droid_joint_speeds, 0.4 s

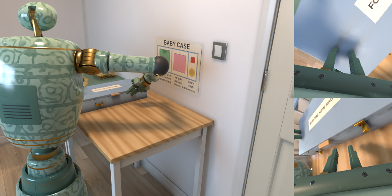R joints 64 87 -75 101 -58 61 -60, 441 -357 87, 20 73 -65, 56 -63 -54, 26. L joints 96 9 -94 112 107 -101 107, 386 -41 99, 9 -9 -99, -47 -88 3, 31. Torso joints 239. Base. Camera -946 -601 592, 93 9 -36, 10 -100 0

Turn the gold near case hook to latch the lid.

[-0.14, 0.12, -0.07, 0.44, 0.13, -0.32, 0.22, 0.77, 0.00, 0.00, 0.00, 0.00, 0.00, 0.00, 0.00, 0.72, 0.000, 0.000, 0.000, 0.000]
